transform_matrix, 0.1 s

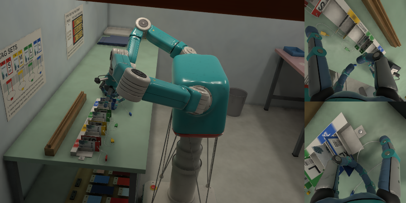R 448 -107 29, 31 12 -94, -93 -18 -33, 0, tips 0 -5 112, 76 0 122, 0 6 112, -75 0 122. L 434 125 186, 20 -18 -96, 98 -1 21, 12, tips 0 13 111, 95 0 110, 0 -13 111, -96 0 109. Base. Camera 227 1302 788, 0 -89 -46, -100 -5 8
right matrix: 0.207 -0.928 0.311 0.448 -0.977 -0.177 0.122 -0.107 -0.058 -0.329 -0.942 0.029; gripper: 0.000; thumb: 0.000 -0.005 0.112; index: 0.076 0.000 0.122; middle: 0.000 0.006 0.112; ring: -0.075 0.000 0.122
left matrix: 0.048 0.978 0.205 0.434 0.984 -0.012 -0.175 0.125 -0.169 0.210 -0.963 0.186; gripper: 0.012; thumb: 0.000 0.013 0.111; index: 0.095 0.000 0.110; middle: 0.000 -0.013 0.111; ring: -0.096 0.000 0.109
base: 0.000 0.000 0.000

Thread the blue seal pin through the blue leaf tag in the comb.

right matrix: 0.207 -0.928 0.311 0.447 -0.977 -0.177 0.122 -0.106 -0.058 -0.329 -0.943 0.029; thumb: 0.000 -0.001 0.108; middle: 0.000 -0.001 0.107
left thumb: 0.000 0.014 0.111; index: 0.097 0.000 0.108; ring: -0.097 0.000 0.108
